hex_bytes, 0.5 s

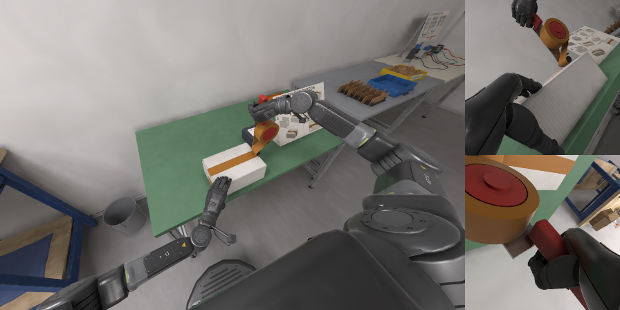R 89 353 602, -40 14 91, -69 60 -40, 0, tips 36 59 91, 19 32 78, 7 31 76, -8 28 73, -19 29 70. L -29 620 342, 22 67 71, -21 74 -64, 96, tips 15 12 123, 21 -106 124, 4 -107 125, -13 -107 122, -28 -104 102. Base. Head -24 47. Camera 689, 0 74 68, 100 0 0

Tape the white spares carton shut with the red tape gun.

7109A47E283A811671FFF7EF7F880580080080080080080080080080080080080080080080080080080013B8008008007FE811800800800800800800800800800800800800800800800
